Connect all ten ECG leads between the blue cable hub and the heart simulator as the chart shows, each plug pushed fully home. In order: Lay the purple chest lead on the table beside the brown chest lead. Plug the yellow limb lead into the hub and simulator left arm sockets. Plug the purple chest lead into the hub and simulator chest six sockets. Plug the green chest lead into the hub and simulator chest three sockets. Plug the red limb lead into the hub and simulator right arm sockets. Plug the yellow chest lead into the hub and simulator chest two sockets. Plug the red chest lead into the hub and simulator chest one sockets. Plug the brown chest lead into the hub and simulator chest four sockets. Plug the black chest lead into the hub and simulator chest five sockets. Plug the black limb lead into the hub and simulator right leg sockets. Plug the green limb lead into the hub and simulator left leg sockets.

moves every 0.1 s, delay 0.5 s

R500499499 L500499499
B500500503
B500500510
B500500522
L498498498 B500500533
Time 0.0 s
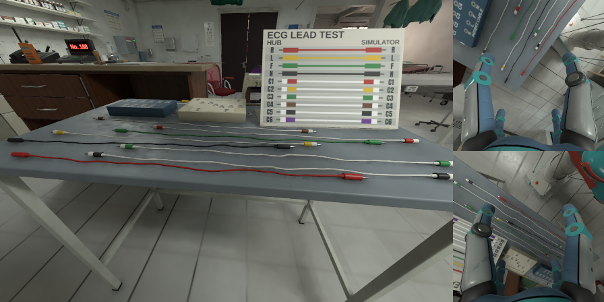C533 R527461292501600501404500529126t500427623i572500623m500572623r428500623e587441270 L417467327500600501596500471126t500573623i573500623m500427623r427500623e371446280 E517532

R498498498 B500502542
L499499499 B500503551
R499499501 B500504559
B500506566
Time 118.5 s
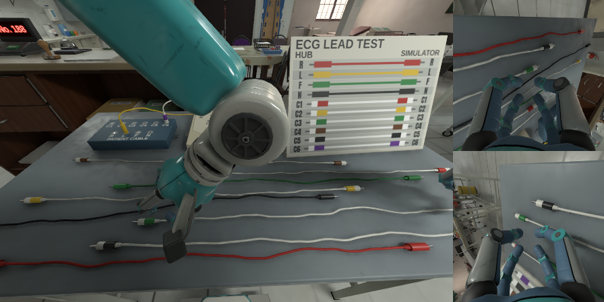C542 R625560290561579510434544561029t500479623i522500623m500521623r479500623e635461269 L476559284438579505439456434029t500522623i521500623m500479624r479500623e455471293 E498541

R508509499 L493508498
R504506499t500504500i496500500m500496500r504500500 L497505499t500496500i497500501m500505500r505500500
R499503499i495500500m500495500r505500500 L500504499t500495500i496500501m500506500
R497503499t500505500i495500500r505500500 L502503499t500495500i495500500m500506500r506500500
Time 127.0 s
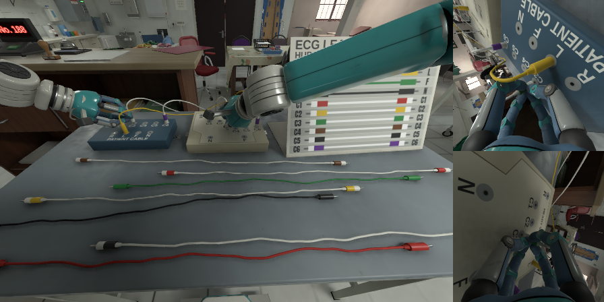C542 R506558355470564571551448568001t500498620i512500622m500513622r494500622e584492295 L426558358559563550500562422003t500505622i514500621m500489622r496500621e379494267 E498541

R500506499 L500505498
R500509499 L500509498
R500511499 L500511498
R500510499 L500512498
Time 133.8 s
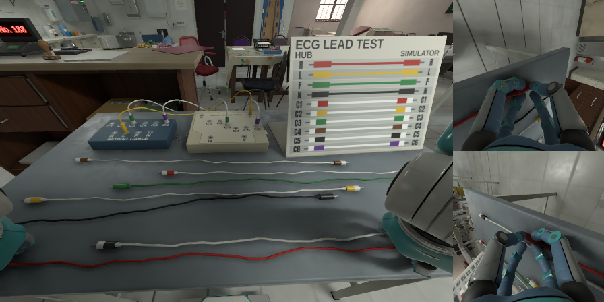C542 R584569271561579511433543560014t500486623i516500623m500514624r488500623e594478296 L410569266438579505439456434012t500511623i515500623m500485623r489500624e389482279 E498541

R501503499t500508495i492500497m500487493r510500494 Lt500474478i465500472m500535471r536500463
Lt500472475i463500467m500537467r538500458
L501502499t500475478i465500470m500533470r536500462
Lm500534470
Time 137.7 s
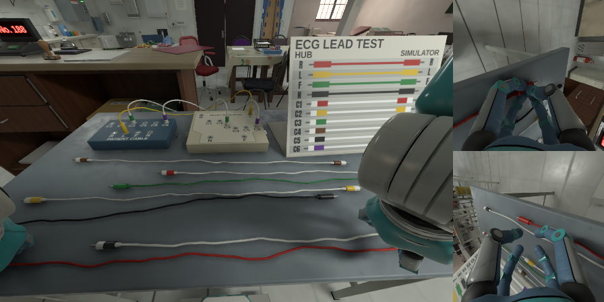C542 R572560272561579510433543560030t500479623i521500623m500522623r479500623e587473298 L410569266437578505439455434001t500504620i513500621m500489621r495500622e389483279 E498541

R507508500
R503505500t500504500i496500500m500497500r504500500
R500504500t500505500i495500500m500496500r505500500
R497503499t500505500i495500500m500496500r505500500e494503501
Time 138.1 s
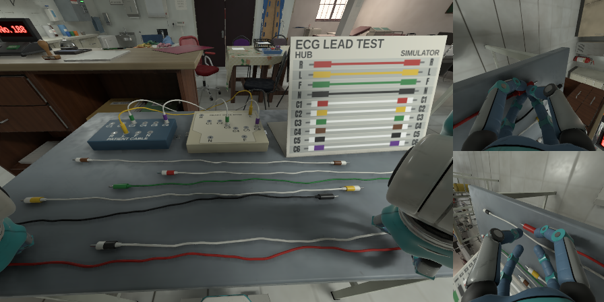C542 R581565271560579512431544558030t500479623i521500623m500522623r479500623e592475297 L410569266437578505439455434001t500504620i513500621m500489621r495500622e389483279 E498541

R497502499t500505500i496500500m500497501r505500500
R499501499t500505500i501500501m500503501r505500500
R500501499t500505500r505500500
Rt500505500m500504501r506500500
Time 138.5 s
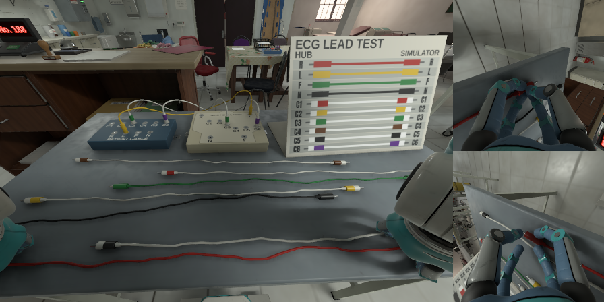C542 R584568271560579513431543558026t500481623i520500623m500520623r480500623e595478296 L410569266437578505439455434001t500504620i513500621m500489621r495500622e389483279 E498541

Rt500505500r506500500
R500502499t500505500r506500500
Rt500505500r506500500
Rt500501499i501500500m500502501r504500499
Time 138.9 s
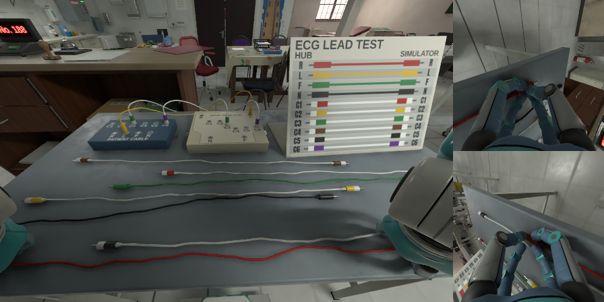C542 R583569271560579513431543558015t500487623i515500623m500516622r486500623e593478296 L410569266438578505439456434001t500504620i513500621m500489621r495500622e389483279 E498541

Rt500512492i484500491m500486493r518500487
Rt500522483i470500479m500472481r532500472
R500502499t500528476i463500467m500464470r538500459
Ri465500469m500466471
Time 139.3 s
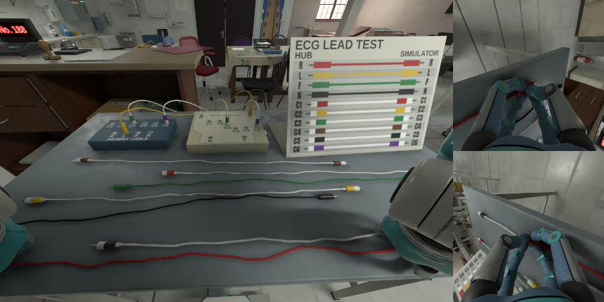C542 R583569271560579513431543558010t500492624i515500622m500516622r491500624e594478296 L410569266438578505439456434001t500504620i513500621m500489621r495500622e389483279 E498541

Rt500525478i465500468r537500461
Rt500524479r536500462
R500501500
R499496500 L501496499
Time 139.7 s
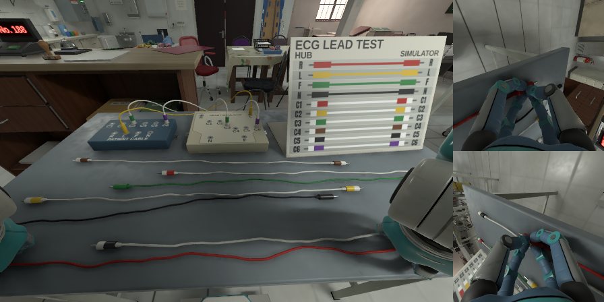C542 R583569271561579513431544558005t500495621i512500621m500513621r494500623e593479296 L410569266438578505439456434001t500504620i513500621m500489621r495500622e389483279 E498541

R499489501 L501489500
R498475504t500521483i467500472m500469475r534500467 L502475504t500479483i466500472m500532472r534500466
R496464506t500516488i473500480m500475482r528500476 L504464507t500484488i473500480m500526480r528500475
R493462509t500515489i474500481m500476483r528500477 L507462510t500484489i473500481m500526481r528500476e500471504
R493467511 L507467512e502474504
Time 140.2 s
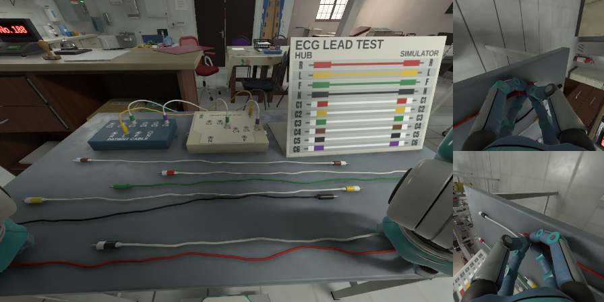C542 R583569271561578513431544558003t500497620i512500621m500513621r494500622e593479296 L410569266438578505439456434001t500504620i513500621m500489621r495500622e389483279 E498541

R495480508 L505480508e501483503
R498492503 L502491502
hold
hold
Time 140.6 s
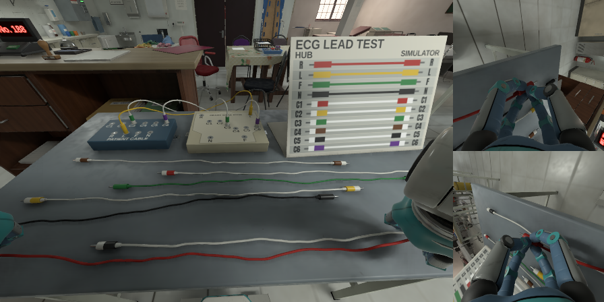C542 R582560273560579513431543558002t500497620i512500621m500513621r494500622e595471297 L411560267438579505438456434001t500504620i513500621m500489621r495500622e387476279 E498541

hold
hold
hold
L500500499
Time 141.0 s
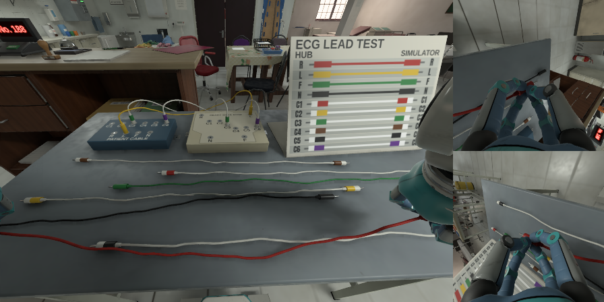C542 R580551276560579512431543558002t500497620i512500621m500513621r494500622e595462297 L413551271438579505439456435001t500504620i513500621m500489621r495500622e388468281 E498541

hold
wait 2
R490488514501502503500 L501489518502498497500
R481478528503504506500 L502479536504496495500
R477472532505507509500 L500472538506494492500
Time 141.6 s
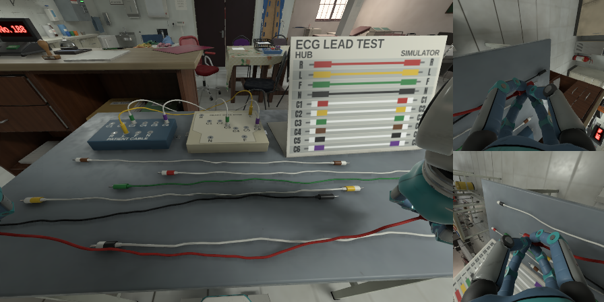C542 R580552276560579513431544558002t500497620i512500621m500513621r494500622e595462297 L413551271438579505439456434001t500504620i513500621m500489621r495500622e388468281 E498541

R478470531506509511500 L499469532508492490500
R477468533507511513500e511470490 L498467532510491488500
R475466536507512515500 L499466535510490487500
R472465539508513516500 L499465539511489486500
R472466540509514517500 L499465542511488485500
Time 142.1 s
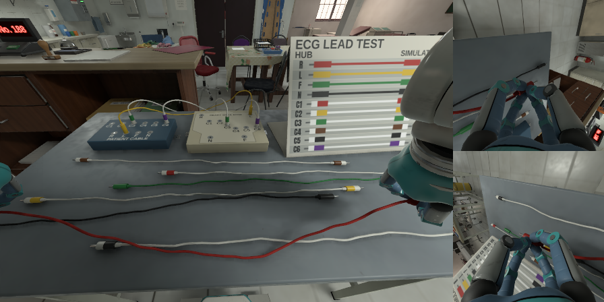C542 R576547282557581512431539561002t500497620i512500621m500513621r494500622e596457296 L414547278441581505439460431001t500504620i513500621m500489621r495500622e386463279 E498541

R470466541510515518500 L499464544512488484500
R468465542510515519500 L500464546513487483500
R464466542510515519500 L500465547513487483500e497489490
R461468542510516520500e492494501 L500466549513487483500
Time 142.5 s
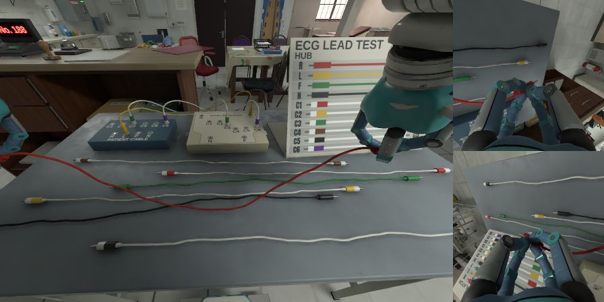C542 R566535297543589513436520574002t500497620i512500621m500513621r494500622e601444292 L414535293455589509444480420001t500504620i513500622m500489621r495500622e378452270 E498541

R459471541510516520500t500517487i472500479m500474481r530500474 L500467550513487483500
R455472542511517521500t500516488i473500480m500475482r529500476 L501468552514486482500
R452477540511517520500t500518486i470500477m500472479r531500472 L502473554514486482500t500482487i471500479m500528479r530500474
R450480538511516520500t500520483i468500472m500469475r534500467 L502478555513486483500
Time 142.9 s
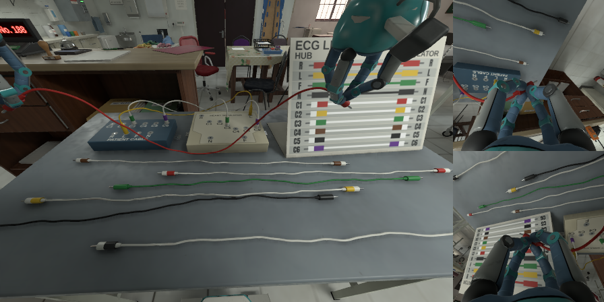C542 R552521315521596519452493587002t500497620i512500621m500513621r494500622e605439289 L415521312475595519458507409001t500504620i513500622m500489621r495500622e373446262 E498541

R448484536510515520500t500522481i465500468m500466471r536500463e468506511 L503487556513487483500t500480484i468500474m500531474r533500468
R446488534510515519500 L503498555513487483500t500478481i465500470m500533470r535500464
R445492533510515518500 L502517547513488484500t500477480i464500468m500534468r536500461
R445497533510514517500 L501536537512488486500e508527515
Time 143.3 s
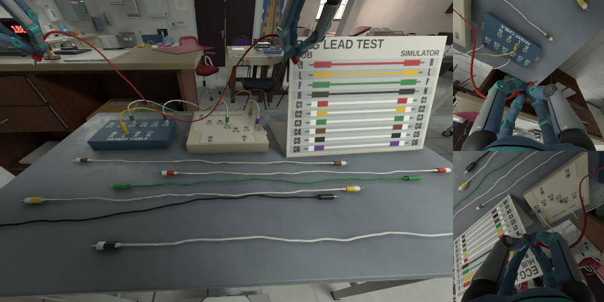C542 R534508334499595531480469593002t500497620i512500621m500513621r494500622e599438290 L416507335495594534482532407001t500504620i513500622m500489621r495500622e373443262 E498541

R448505533509513516500 L500549521511489487500e502528507
R453515532508512515500 L500553504511490487500
R465531527508511514500 L500549483510491488500
R478544520507509512500e474540501 L501538466508493490500t500479482i466500471m500532471r534500465
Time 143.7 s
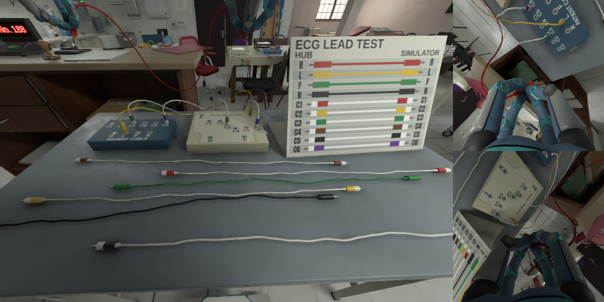C542 R511501351481586547513455588002t500498619i512500621m500513621r494500622e585441295 L418501360510586551512550414001t500503620i513500622m500489622r495500622e378448269 E498541

R491552513506507509500 L502525456506495492500t500484488i473500480m500526480r529500475
R498553507504504505500m500467470 L502516453504496495500r528500476
R500551498502502502500e492534497 L501514456
R500547491t500520483i467500471m500469473r534500466e494528496 L501519462501499499500
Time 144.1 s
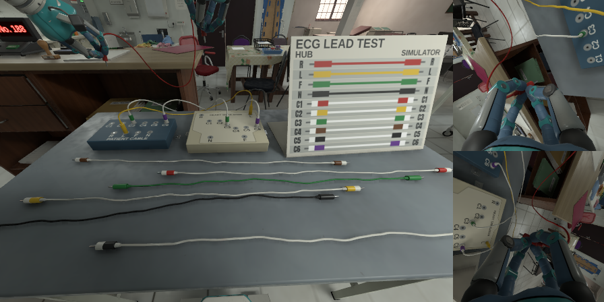C542 R489502366473574562542451577002t500498619i512500621m500513621r494500622e566451298 L419519371517573566537557427001t500503620i513500622m500489622r495500622e379460273 E498541

R500543490t500515489i473500480m500475482r529500476e495527495 L501526474
R501541493i474500480r528500476e493528494 L500531484
R501538497e492527492 L500532493
R500531499e489523492 L500527498
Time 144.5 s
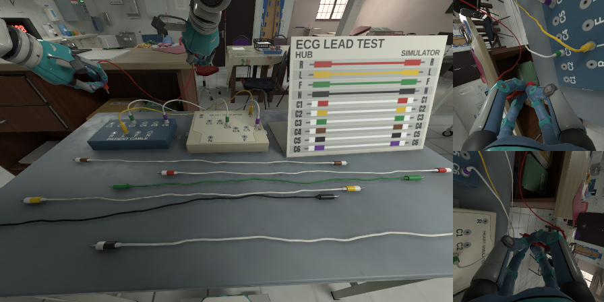C542 R483523374471565570556452568002t500498619i512500621m500513621r494500622e557468299 L419532355519565574550558436001t500503620i513500622m500489622r495500622e369471261 E498541

R500518498 L500516499
L500504499
hold
hold
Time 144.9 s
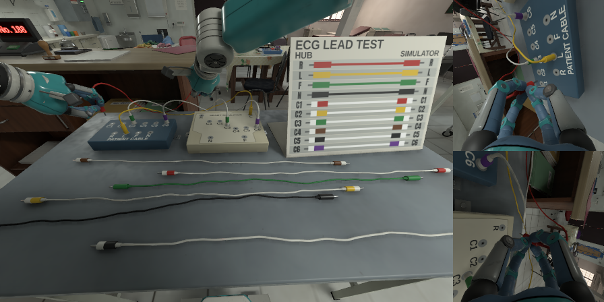C542 R483543371471564571557452567002t500498620i512500622m500513621r494500622e554480297 L419544343519564574551558437001t500503620i513500622m500489622r495500622e365479254 E498541

L500498499
hold
hold
R500497499 L500497499
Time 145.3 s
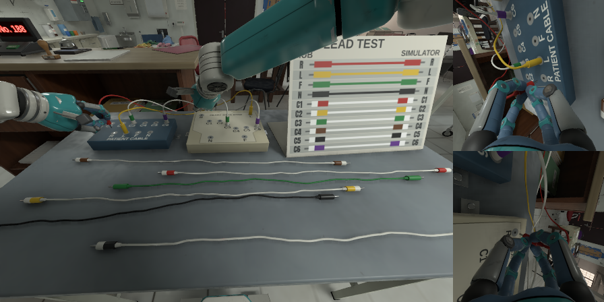C542 R483552371471564571557452567002t500498620i512500621m500513621r494500622e552486294 L419552343519564574551558437001t500503620i513500622m500489622r495500622e366485253 E498541

hold
L500497499
hold
hold
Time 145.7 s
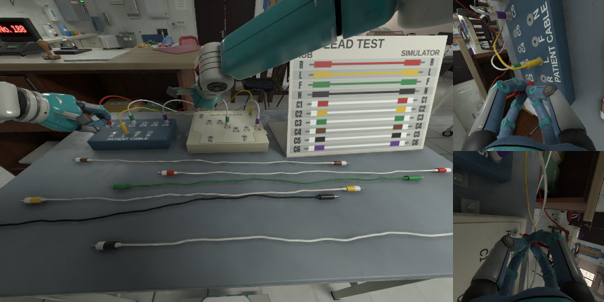C542 R483552371471564571556452567002t500498620i512500621m500513621r494500622e552486294 L419552343519564574551558437001t500503620i513500622m500489622r495500622e366485253 E498541

R499503497501500497500 L501505496501500502500
R498509496502500495500 L501512494502500503500
R498508498 L500511497502500502500
R500504501 L499504502
R503502503500500499500 L499502503
R502502503 L498501503
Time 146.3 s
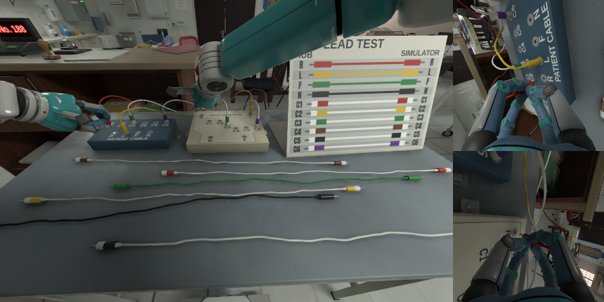C542 R483552371471564571556452567002t500498620i512500621m500513621r494500622e552486294 L419551343519564574551558437001t500503620i513500622m500489622r495500622e366485253 E498541

R500502501 L498502501
R501502500 L499502500
R501503499 L500503499
R500504499t500518486i470500476m500472478r532500472 L501504498t500483487i471500478m500528478r530500473
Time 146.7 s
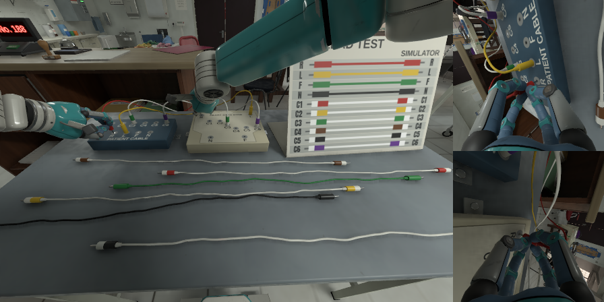C542 R483555370474564572554448566002t500498620i512500621m500513621r494500622e549489293 L419556342517563576549561438001t500503620i513500622m500489622r495500622e367489253 E498541

Rt500520483i467500472m500469474r534500467 Lt500480484i468500474m500531474r533500468
Rt500522481i465500468m500467470r536500462 Lt500478482i465500470m500533470r535500464
Lt500477480i464500468m500535467r536500461
hold
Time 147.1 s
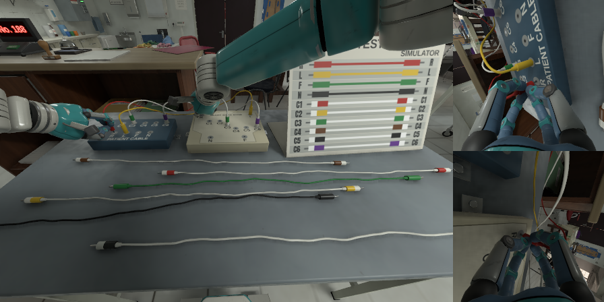C542 R483556371474565572554448566002t500498620i512500622m500513621r494500622e547490292 L419557343518563576549561438001t500503620i513500622m500489622r495500622e368490253 E498541

R500501499 L500501499
R500504499 L500504498
R500508499 L500507498
R501510499 L500510498
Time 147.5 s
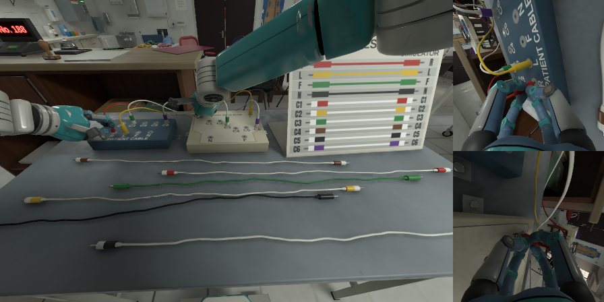C542 R483557371474564572554448566001t500498620i512500622m500513621r494500622e547491291 L419558343517562576549561438001t500503620i513500622m500489622r495500622e368491253 E498541

R501512499 L500512498
R501510500 L500510499
R501510500r536500463 L500510498
hold
R501510500
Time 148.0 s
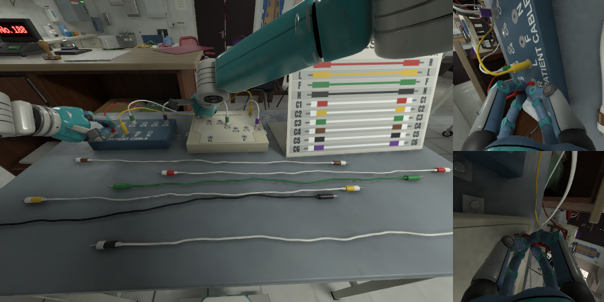C542 R483558372474564572554447566001t500498620i512500622m500513621r494500622e546492291 L419559343517562577549562439001t500503620i513500622m500489622r495500622e368492253 E498541

hold
hold
R501505500t500518484i467500472m500469474r533500468 L500505499t500480483i467500472m500532472r533500467
R501500500t500505494i480500487m500481488r518500485 L500500498t500493494i480500487m500519487r518500485
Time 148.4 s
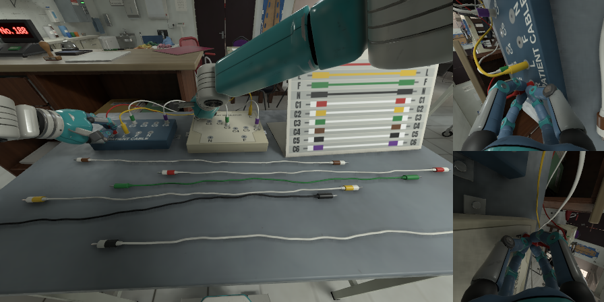C542 R483559372474563573554447565001t500498619i512500622m500513621r494500622e545493291 L419560344517561577549562439001t500503620i513500622m500489622r495500622e368494253 E498541

R501498500t500489502i499500499m500499499r496500498 L500498499t500510502i498500499m500500499r495500498
R501497500t500483504i507500502m500506502r487500501 L500497499t500516504i506500502m500492502r486500501
R501496500i508500502m500507502 L500496498i507500502m500491502e499492503
R501494499i508500502m500507503 L500494498t500509502i507500502m500491502e499493502
R502489495i507500501 L499490495i504500501m500495501
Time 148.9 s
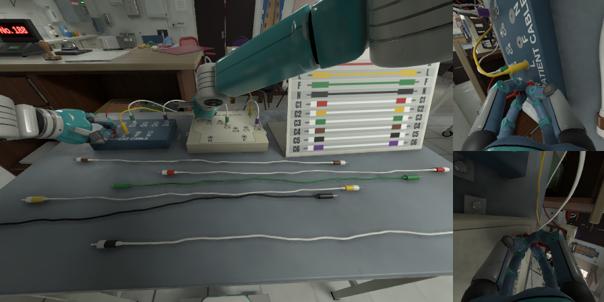C542 R483559371474564573554447566001t500498619i512500622m500513621r494500622e545493290 L419560343518562577549562439001t500503620i513500622m500489622r495500622e368494253 E498541

R504483490t500497500m500503500r496500500e518482512 L498484489t500504500i503500500m500497500r496500500
R506477483i501500500e524477514 L497477482t500502500i501500500
R507475479r498500500e525477513 L496475479
R505482486 L497483485m500500499
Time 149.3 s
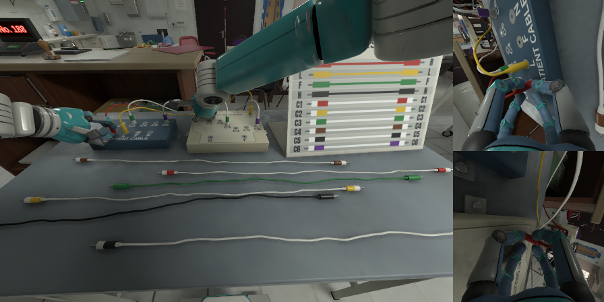C542 R483558371474565572554448566022t500483623i518500623m500518623r484500622e547492291 L419559343517563576549561438021t500517623i518500623m500482623r484500623e368491253 E498541

R502492494
hold
R500499500
Lm500500501
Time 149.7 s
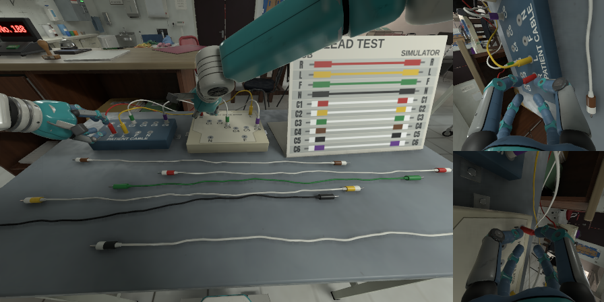C542 R485552366474565572554448566029t500479623i522500624m500521623r480500623e554485295 L418552337517563576549561438029t500521623i521500624m500478623r479500623e365487250 E498541

hold
R499499499 Li500500499
R499500499
hold
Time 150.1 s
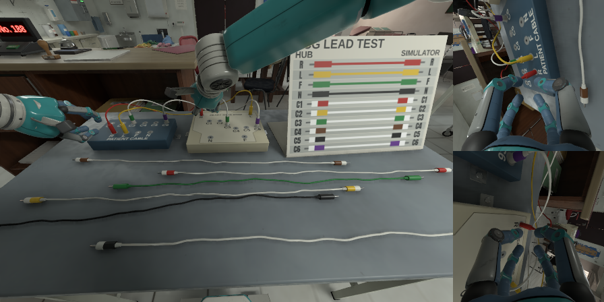C542 R486548363474565572554448566029t500479623i522500624m500522623r479500623e558481297 L417550335517563576549561438029t500521623i521500624m500479622r479500623e363483247 E498541

hold
hold
R503486491 L499493495
R508475483 L498487491499501501500
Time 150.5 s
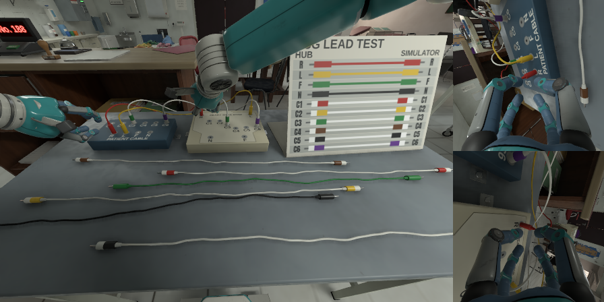C542 R486549364474565572554448566029t500479623i522500624m500522623r479500623e558482297 L417550335517563576549561438029t500521623i521500623m500478623r479500623e363483247 E498541

R516473476498496496500e524470508 L498482489497504505500
R523477472495492490500 L499481488494507509500
R532484469492488485500 L498481485490510513500
R538492467489485481500 L498483481487513517500
R543497466487482478500 L498488477485515520500
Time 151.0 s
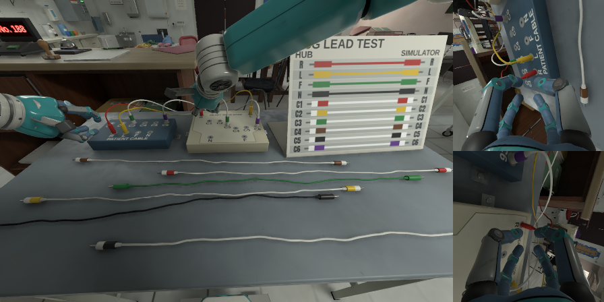C542 R486547362474565572554448566029t500479623i522500624m500522623r479500623e559480297 L417549334517563576549561438029t500521623i521500623m500479623r479500623e363482246 E498541

R546499465486480476500e519462496 L499496474484516521500
R548502464485479473500e512465495 L500502474482518523500
R548504464485479472500e507473495 L501507474481519525500
R548506465484478472500e504481496 L501510475481520525500
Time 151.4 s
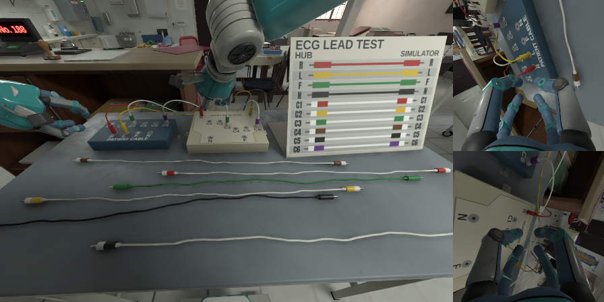C542 R495539351476572565540447575029t500479623i522500624m500522623r479500623e571467300 L416542329516571568535561429029t500521623i521500623m500479623r479500623e361471247 E498541

R549508464484477471500e500487497 L501512475481520526500
R547510466484477471500e496494499 L502513477481519525500
R545513466484478472500e492498500 L502515478481519525500
R542516468485479473500 L502516480482518524500
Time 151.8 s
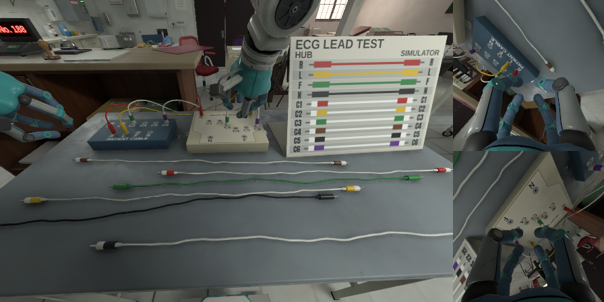C542 R515539335489589543499456590029t500479623i522500624m500522623r479500623e579451299 L414541318504588547498547412029t500521623i521500623m500479623r479500623e363461251 E498541

R539519471486480474500 L502517482484517523500
R533522475487482477500 L502517485486515520500e531515530
R528524477489484480500 L501516488487513518500
R524523480491488484500 L501515490489511514500
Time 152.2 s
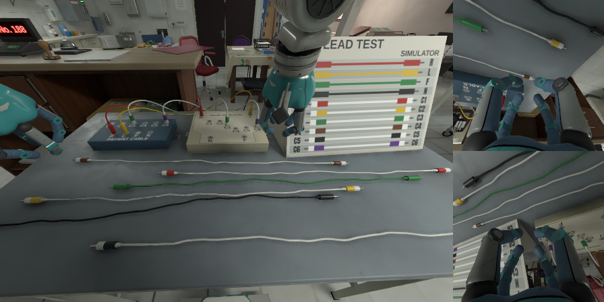C542 R536543320518596523456487589029t500479623i522500624m500522623r479500623e580445297 L414547307479595524459513410029t500521623i521500623m500479623r479500623e370461262 E498541

R520519484494491489500 L501513490492508510500
R511510491497495494500 L501506494
R504502495 L500501497499501502500
hold
